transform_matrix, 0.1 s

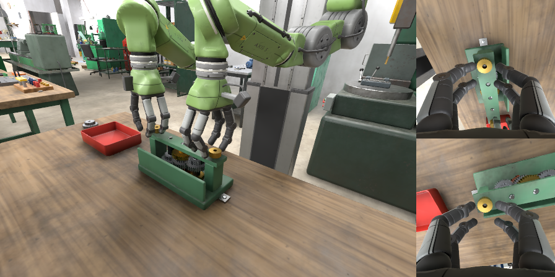R 524 -108 963, 0 0 -100, 21 98 0, 34, tips 18 -25 146, 18 25 147, -18 25 146, -18 -25 147. L 508 72 964, 0 0 -100, 98 -19 0, 34, tips 18 25 147, 18 -25 147, -18 -25 146, -18 25 146. Base. Camera 832 311 1176, -72 -54 -44, -61 79 3
right matrix: -0.978 0.210 -0.002 0.524 0.210 0.978 0.004 -0.108 0.002 0.003 -1.000 0.963; gripper: 0.034; thumb: 0.018 -0.025 0.146; index: 0.018 0.025 0.147; middle: -0.018 0.025 0.146; ring: -0.018 -0.025 0.147
left matrix: 0.185 0.983 0.001 0.508 0.983 -0.185 -0.003 0.072 -0.003 0.001 -1.000 0.964; gripper: 0.034; thumb: 0.018 0.025 0.147; index: 0.018 -0.025 0.147; middle: -0.018 -0.025 0.146; ring: -0.018 0.025 0.146
base: 0.000 0.000 0.000

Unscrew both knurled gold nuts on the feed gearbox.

right matrix: -0.759 0.651 0.000 0.521 0.651 0.759 0.004 -0.115 0.003 0.003 -1.000 0.962; thumb: 0.018 -0.026 0.146; index: 0.018 0.026 0.147; ring: -0.018 -0.024 0.147
left matrix: 0.632 0.775 -0.001 0.500 0.775 -0.632 -0.002 0.076 -0.003 0.000 -1.000 0.964
